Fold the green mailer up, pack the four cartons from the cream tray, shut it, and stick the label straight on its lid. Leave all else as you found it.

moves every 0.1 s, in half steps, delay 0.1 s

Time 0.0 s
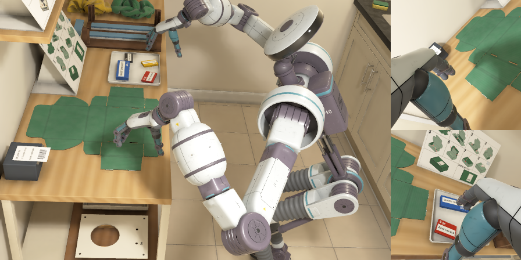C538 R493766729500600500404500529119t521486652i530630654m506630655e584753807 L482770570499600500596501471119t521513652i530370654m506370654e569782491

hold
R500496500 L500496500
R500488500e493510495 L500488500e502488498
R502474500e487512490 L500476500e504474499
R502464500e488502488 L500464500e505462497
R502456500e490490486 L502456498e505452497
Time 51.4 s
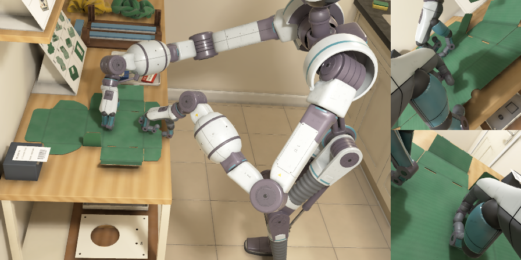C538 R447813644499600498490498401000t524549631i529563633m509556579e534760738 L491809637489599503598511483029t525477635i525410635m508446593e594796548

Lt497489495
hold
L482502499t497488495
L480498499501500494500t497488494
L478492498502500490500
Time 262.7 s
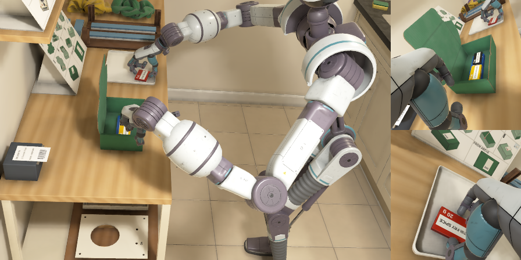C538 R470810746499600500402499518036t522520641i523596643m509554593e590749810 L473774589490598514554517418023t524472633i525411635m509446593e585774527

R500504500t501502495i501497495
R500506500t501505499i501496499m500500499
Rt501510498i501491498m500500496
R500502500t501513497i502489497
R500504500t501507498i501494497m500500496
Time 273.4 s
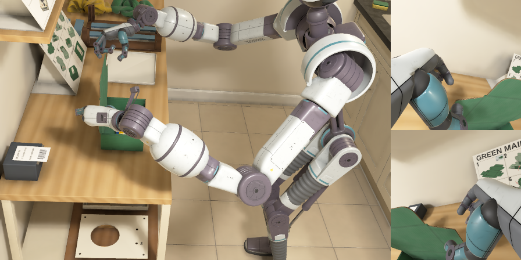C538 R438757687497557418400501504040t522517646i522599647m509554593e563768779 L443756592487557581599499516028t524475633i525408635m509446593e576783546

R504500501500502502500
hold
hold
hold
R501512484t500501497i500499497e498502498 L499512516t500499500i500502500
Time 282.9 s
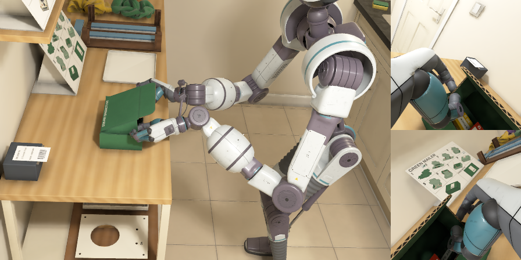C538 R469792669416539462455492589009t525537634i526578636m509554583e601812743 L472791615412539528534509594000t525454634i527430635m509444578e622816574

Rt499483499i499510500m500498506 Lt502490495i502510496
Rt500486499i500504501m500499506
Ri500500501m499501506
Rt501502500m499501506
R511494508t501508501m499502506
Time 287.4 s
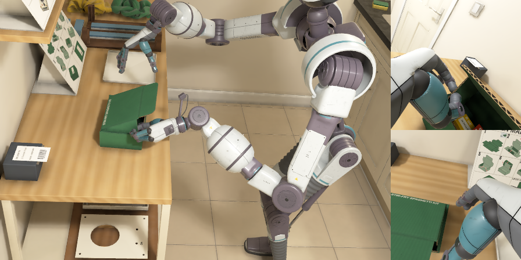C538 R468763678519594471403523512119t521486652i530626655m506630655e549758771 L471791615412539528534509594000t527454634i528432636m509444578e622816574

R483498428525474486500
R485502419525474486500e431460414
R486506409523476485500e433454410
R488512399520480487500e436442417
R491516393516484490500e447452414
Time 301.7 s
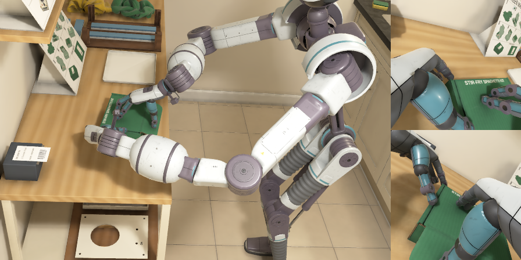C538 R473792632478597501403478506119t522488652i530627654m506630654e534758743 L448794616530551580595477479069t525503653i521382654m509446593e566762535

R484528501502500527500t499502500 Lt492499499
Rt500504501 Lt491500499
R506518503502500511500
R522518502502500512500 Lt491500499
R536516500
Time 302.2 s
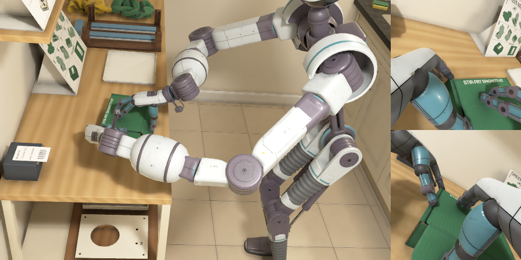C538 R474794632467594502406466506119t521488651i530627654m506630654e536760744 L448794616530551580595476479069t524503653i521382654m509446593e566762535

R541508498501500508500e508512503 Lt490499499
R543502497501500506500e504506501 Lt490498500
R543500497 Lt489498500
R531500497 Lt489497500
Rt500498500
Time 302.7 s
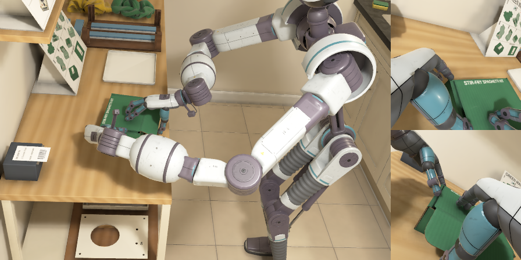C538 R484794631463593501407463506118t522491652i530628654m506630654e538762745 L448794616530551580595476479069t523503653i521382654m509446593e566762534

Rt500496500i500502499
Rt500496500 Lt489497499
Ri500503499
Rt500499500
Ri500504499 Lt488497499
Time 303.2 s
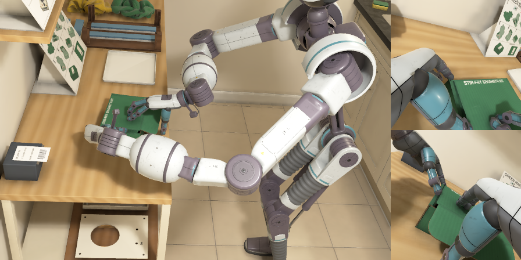C538 R484794631463593502407463505119t521487652i530629654m506631654e538763744 L448793616530551580595476479069t522503653i521382654m509446593e566762534

R500502498
Ri500499500 Lt488496499
hold
Lt488496500
Rm500499500
Lt488496500
Lt488496499
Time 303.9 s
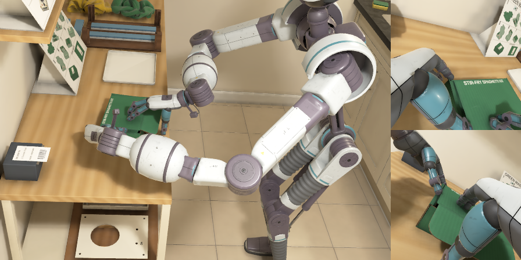C538 R484794631463593502407463505119t521486652i530629653m506631654e538763744 L448793616530551580595476480069t522503653i521382654m509446593e566762534

hold
hold
hold
Lt487495499
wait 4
Rm501499500
hold
hold
hold
Lt487494499
Rm500499501
hold
Rm499499500
Rm499499500
hold
hold
R484498497502500502500 L500512498
R472492497501500504500 L500514498
R464486498501500506500
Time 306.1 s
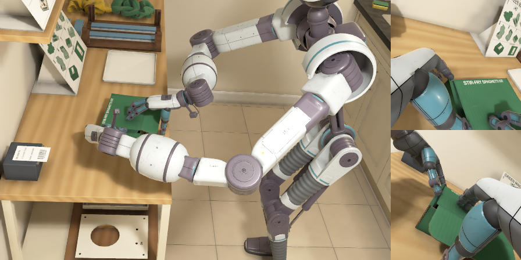C538 R482793631461592502408461505119t521486652i530629653m505629655e537762744 L448793616530551580595476480069t522503653i521382654m509446593e566762534

R467482501m500501500e490484498
R469476501e488480500 L500514498
R469470501t501505502e488478500
R469472501t501507502e490482498
R469470501t501509503e490482498 Lt486495499
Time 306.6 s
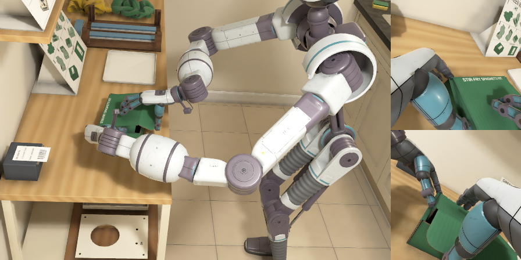C538 R476787631460591502409460505119t520480649i530629653m505630655e535758743 L448793616531551581595475479067t522501653i521382654m509446593e566762535

R467472503t502511504e490484498
R463476502t502511504e490484498
R459488503t503511504e492486499
R457494501498502500500t502509503e492488497 Lt486496499
R455498503498502498500
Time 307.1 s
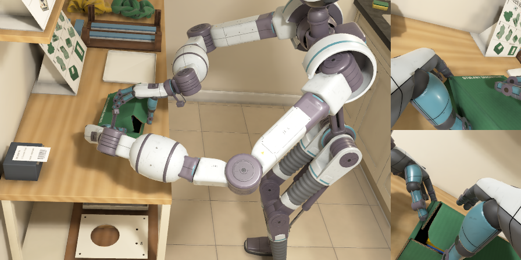C538 R468782631460592502408460505119t521487652i530629653m505630655e533754743 L448793616531551580595475479067t522501653i521382654m509446593e566762535

R459500502t502506502 Lt486496499
R471500501
Rt502503501 Lt486496499
Lt486496499
R496502499t502501500
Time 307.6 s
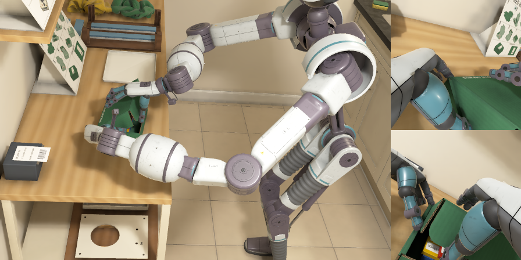C538 R463782632461592502408461505119t522490653i530629653m505630655e532753743 L448793616531551580595475479068t522501653i521382654m509446593e566762535

Lt486497499
Rt501500500
hold
Rt501500500
Rt501500500
Lt486498498
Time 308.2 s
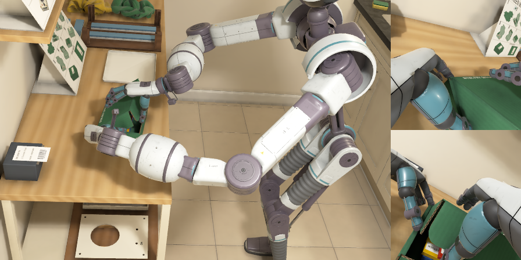C538 R463782632461592502408461505119t522487652i530629653m505630655e532753743 L448793616531551580595475479068t522501654i521382654m509446593e566762535

hold
hold
hold
Lt487498499
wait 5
Rt500502500
Lt488499499
Rt500503500
hold
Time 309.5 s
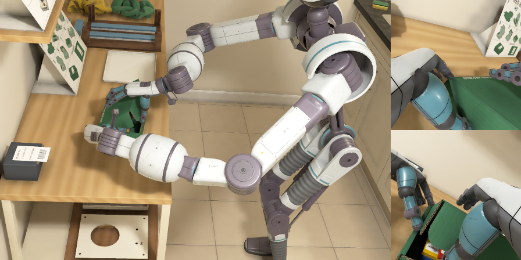C538 R463782632461592502408461506119t522487651i530629653m505630655e532753743 L448793616531551580595475479068t522502653i521382654m509446593e566762535

Rt501503501
Rt501503501
Rt501504501
Rt501503500
hold
Rt501502500
Rt500502501 Lt489500498
hold
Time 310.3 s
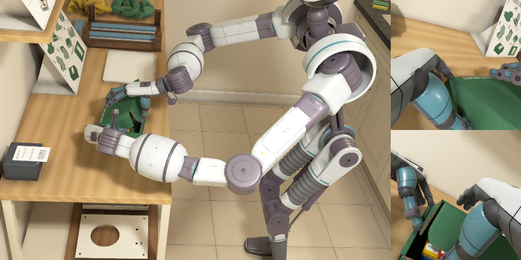C538 R463782632461592502408461506119t522490651i530629653m505630655e532753743 L448793616531551580595475479068t522502653i521382654m509446593e566762535

hold
hold
hold
hold
hold
Lt489499499
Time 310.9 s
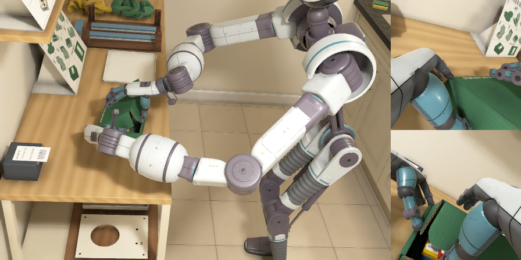C538 R463782632461592502408461506119t522490652i530629653m505630655e532753743 L448793616531551580595476479069t522502653i521382654m509446593e566762535

hold
Rt501502500 Lt489499500
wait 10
Rt500501500 Lt489500498
hold
hold
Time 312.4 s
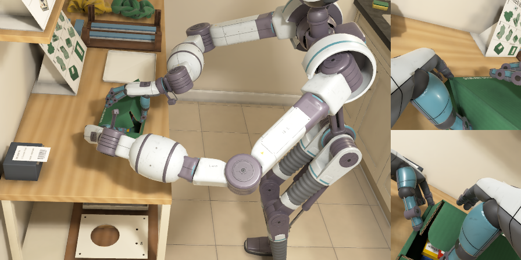C538 R463782632461592502408461506119t522490651i530629653m505630655e532753743 L448793616531551580595475479068t522502653i521382654m509446593e566762535

Rt500501501i500495501m500490500 Lt489500499
Ri501486503m500481501
Ri501481504m499481501
Ri502481503m498489503
Ri501482501m499490503
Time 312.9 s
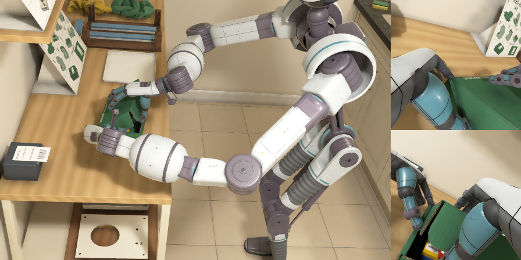C538 R463782632461592502408461506101t522489652i531610657m504610656e532753743 L448793616531551580595476479068t522502653i521382654m509446593e566762535

Ri500483500m500489502
Ri500485500m500487501
Ri500488500m500487500
Ri500489501m500487500
Ri499488500m501486499
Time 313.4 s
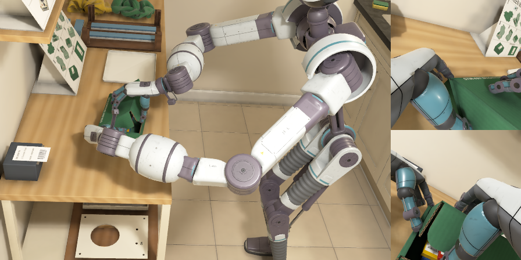C538 R462782632460592502409460506089t522487651i532596658m504597659e532753743 L448794616531551580595476479069t522503653i521382654m509446593e566762535

Ri499487499m501485498
Rt500505501
hold
hold
hold
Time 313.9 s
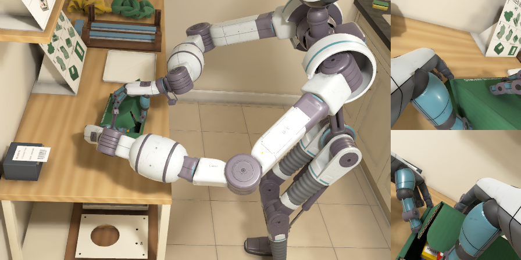C538 R462781632459591502409459505085t522488651i531592658m504593660e532753743 L448794616531551580595475479069t523503653i521382654m509446593e566762535

R504508499499498492500
R506510499500496490500
hold
Lt489497500
hold
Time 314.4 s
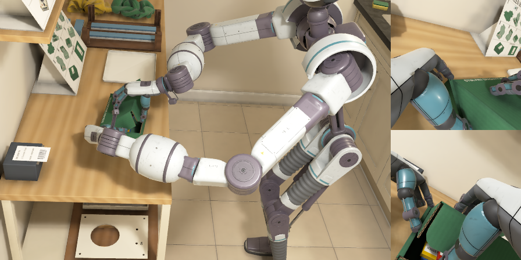C538 R463781632460591502409460504085t523488652i531592658m504593659e532753743 L448794616531551580595475479070t522504653i521382654m509446593e566762535

hold
hold
Ri499492499m502487496 Lt489496499
Ri499489498m502483495
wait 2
Ri499491499m501485496 Lt489494500
hold
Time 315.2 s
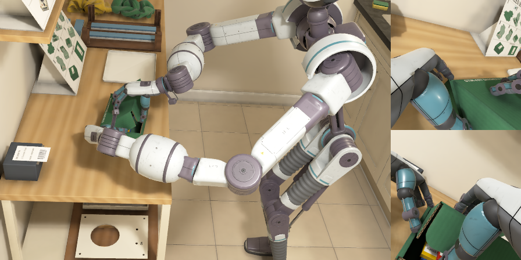C538 R463781632460592502409460504083t524488652i531591658m505591659e532753743 L448794616531551580595475479070t522504653i521382654m509446593e566762534

hold
Lt489493500
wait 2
R506510499 Lt490492500
R509510497
R509510497
Lt489491500
hold
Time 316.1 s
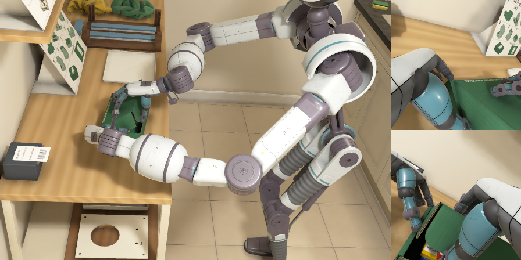C538 R463782632460592502408460504083t524488652i531591658m505591659e532753744 L448794616531551580595475479070t522504653i521382654m509446593e566762534

hold
Ri499488498m501485496 Lt490490500
Ri499486497m501484496
Lt490489500
Ri499488498
Rt499505501m501489497
Rm501489497 Lt490488501
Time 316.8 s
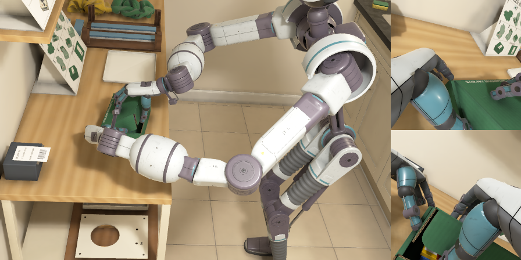C538 R463782632461592502408461504078t523488652i530586657m505586658e532753744 L448794616531551580595475479071t522504653i521382654m509446593e566762534

hold
Lt490487501
hold
Lt490487500
Lt490486500
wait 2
R509504497501502496500
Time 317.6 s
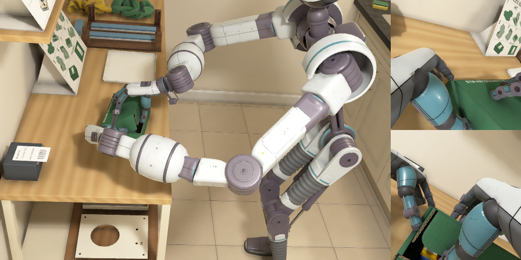C538 R463782632461592502408461504077t523488652i530586657m505586658e532753744 L448794616531551580595475479070t522504653i521382654m509446593e566762534

R513504496501506496500 Lt490485500
hold
R505504497498502498500 Lt490485501
Ri500496499m500492498
Ri500495499m500491497
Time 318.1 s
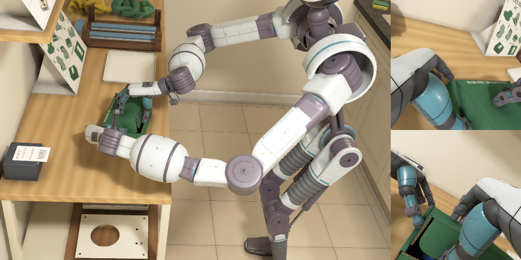C538 R465782632462592503408462507071t523489652i530580656m506581657e532754742 L448794616531551580595475479068t523502653i521382654m509446593e566762534

Ri500495498m500490496
Ri500491500m500488498
Ri500491500
Ri500493500m500491499
Rt500505501i500496499m500494499
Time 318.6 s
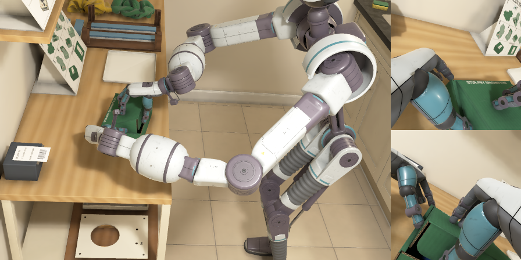C538 R465782632462592503408462507064t523489652i530573656m505575657e532754742 L448794616531551580595475479068t523502654i521382654m509446593e566762534

Ri500498499
hold
Lt490487500
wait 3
R511506498498504486500 Lt489488499
R521508497498506473500e494498485
R527510496497506467500e495498483 Lt489488500
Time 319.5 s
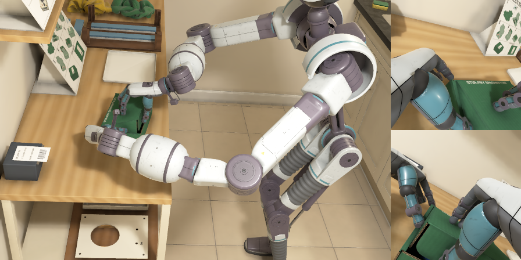C538 R467782632467594503406467508062t523491652i530572656m505575658e532754741 L448794616531551580595475479068t523502653i521382654m509446593e566762534

R525512496498504465500i500498500m500494498
R523520496496502465500m500493498
R519526497495500467500i500499500m500493499
R512534500498500475500m501493499
R506534499499500484500m501494499
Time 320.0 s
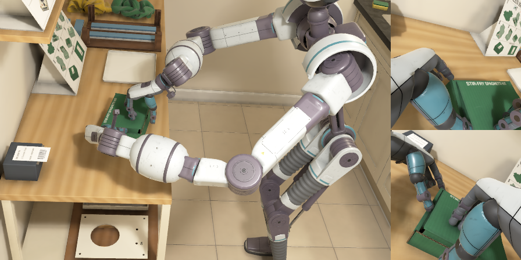C538 R475786631495600500401495510054t523494653i530570656m505567656e532756738 L448794616531551580595475479068t523502653i521382654m509446593e566762534

R502526498m500495498
R498510500499500496500m500497499
hold
hold
R499468506502500502500t499504500i500513500m500516501e491480507 L502470488498508510500
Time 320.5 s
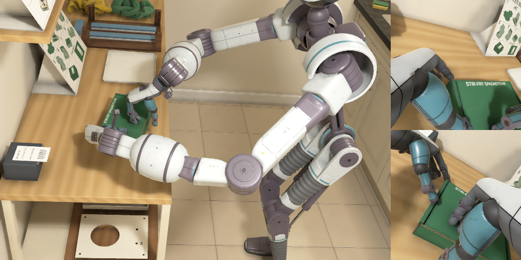C538 R476790631500600500401500511051t523494653i530570656m506561654e533758738 L448793616531551580595475479068t523502653i521382654m509446593e566762534

R504432515501500504500t499507500i500520499m500530500e486464514 L508432475496516514500
R514414541502500512500t499510500e493460541 L518422454492518525500t495496500
R532432566503500519500t499510500e511474567 L534446443489520531500t506508500
R541452586504500525500t499511500e524486587 L541470432488520535500t508510500
R540458590504500527500t500511500e530484592 L540468429488520535500
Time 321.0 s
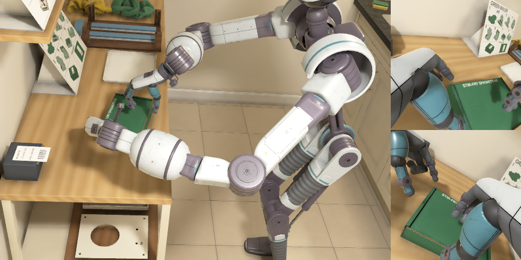C538 R479775640490599501401490511064t521506653i530590655m506590654e533751750 L453781606531561572594490468062t516496654i522382654m509446593e571756526

R538464591504500527500t500511500e535484595 L540476429488520535500t503504499
R536464589504500527500t500511500e540482594 L538476429488520535500t502502500
R538462589504502527500t500507500e546480593 L539474431486520534500t501501500
R540464592504502525500t500506500e550478591 L541476432487518532500
R540464592504500525500t500505500e556476592 L541474432489518533500
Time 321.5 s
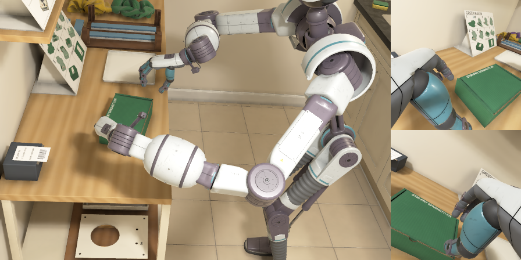C538 R488765663466594503407466510049t521521653i530590655m506591654e544746774 L462775588520578560587514452068t521502653i522382654m509446593e583753514

R535468585504500525500t500502500i500499500m500499500e557478586 L542478430489520533500
R522478554503502517500t500507499i500495499m500497499 L540474429487520532500
Rt500502500i499500500m501500500 L538476429487518532500
R500502500i500502500m500501500 L538480429489518533500
L540480429489520533500
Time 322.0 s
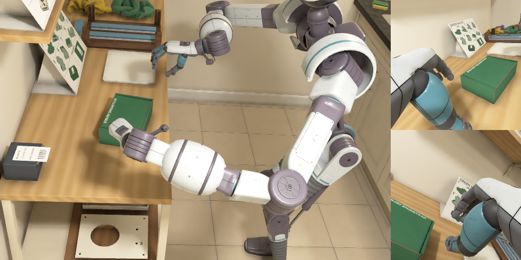C538 R493758677453588505412453510042t522527653i530588654m506589654e552743785 L472769570504588548571531437068t521502653i522382654m509446593e596750505

L542478430487520532500e552478468
L541474432487520532500e552476468
L541476432487518532500e553478472
L539480435489518531500e550484478
L523486457493512521500
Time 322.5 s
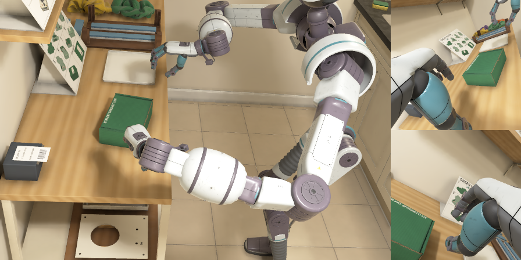C538 R493758677453588505412453510044t521526653i530590654m506590654e552743785 L482763552484591538549541423068t521502653i522382654m509446593e610745497

L509498483
hold
hold
hold
hold
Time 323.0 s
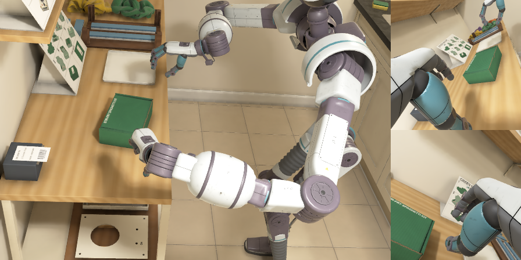C538 R493759677453588506412453510044t521526653i530590654m506590654e552743785 L483762548480591537543542420068t521502653i522382654m509446593e612745497

hold
L502500498
R500500500 L502500498
hold
hold
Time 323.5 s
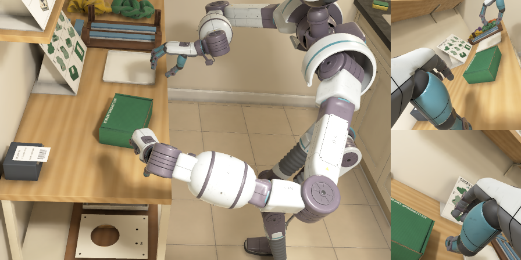C538 R493758677453588506412453510044t521526653i530590654m506590654e552743785 L484762548480591537543542420068t521502653i522382654m509446593e612744496

hold
B500502500
B500506500
B499513500
R501500496 L501502496 B498521500
B498527500
B498532500
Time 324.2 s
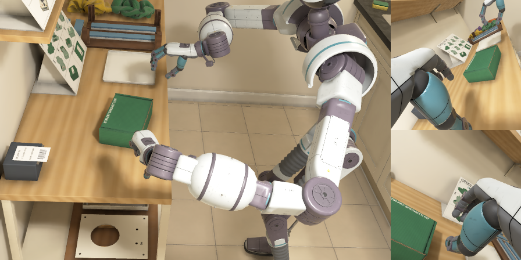C538 R494759672454588505412453510044t521526653i530590654m506590654e553743778 L485762543480591537543542420068t521502653i522382654m509446593e613744489

B498535500
B498536499
B498536499
B497535500
B497532500
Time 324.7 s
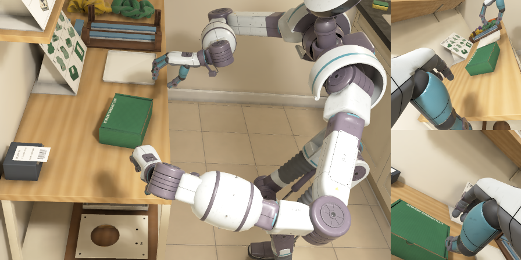C538 R497758654453588506412453510044t521526653i530590654m506590654e555743760 L487762525480591537543542420068t521502653i522382654m509446593e615744471

B498527500
B499521500
B499515500
B500508500
hold
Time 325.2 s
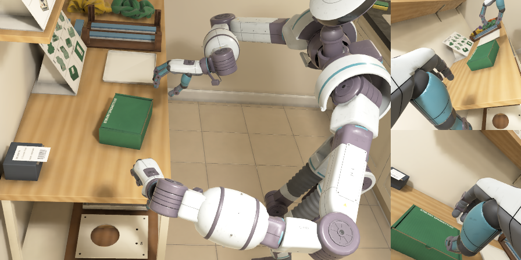C538 R498758642453588506412453510044t521526653i530590654m506590654e557743750 L489762513480591537543543420068t521502653i522382654m509446593e617744461

hold
hold
hold
hold
R469492469500498502500
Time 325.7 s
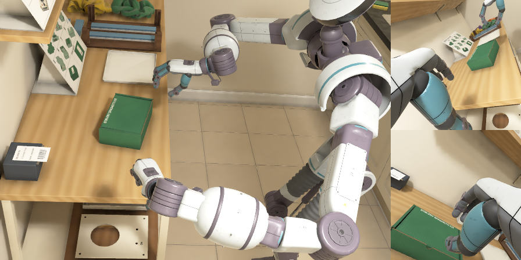C538 R498758642453588506412453510044t521526653i530590654m506590654e557743750 L489762513480591537543542420068t521502653i522382654m509446593e617744462

R439486441501496506500
R419482424501496508500e444500430
R419482424501496508500e448494433
R419480424499496508500e452492433
R423480427498494510500e456496434
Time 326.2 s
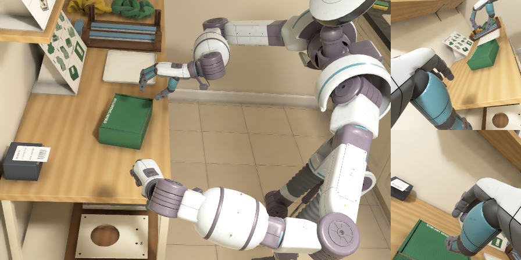C538 R482755627449586505414449508044t521526653i530590654m506590654e545743734 L488762513480591537543542420068t521502653i522382654m509446593e617744462

R423478427500494510500e460494435
R421480426500494510500e462494433
R419478424498494510500e465488431
R421484424499494508500e466490432
R421480426498494510500e469488430
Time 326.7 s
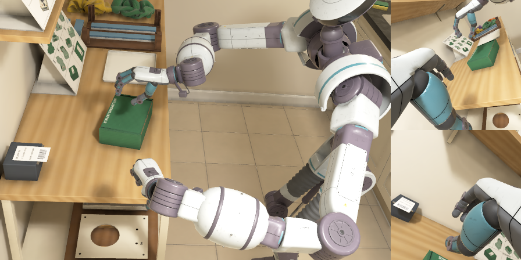C538 R462750608443582503418443504044t521526653i530590654m506590654e535740717 L489762513480591537543542420068t521502653i522382654m509446593e617744462

R421482426500494510500e471488430
R418488430500494510500e475490431
R416496432500494510500e479492432
R412514443498494510500e484500439
R408532453498494510500e490506448
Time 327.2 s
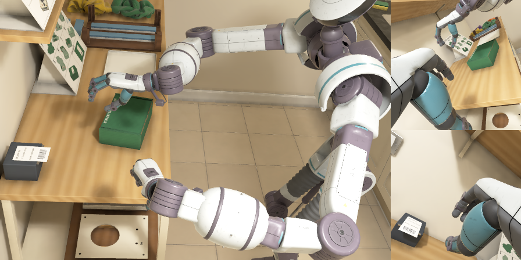C538 R441747590438578501422438500044t521526653i530590654m506590654e529738699 L489762513480591537543542420068t521502653i522382654m509446593e617744462

R410552469498494510500e497516457
R414564480498494510500e502520464
R420578491498494510500e503528468
R422580495498496510500e505528468
R424582496501496508500e504528462
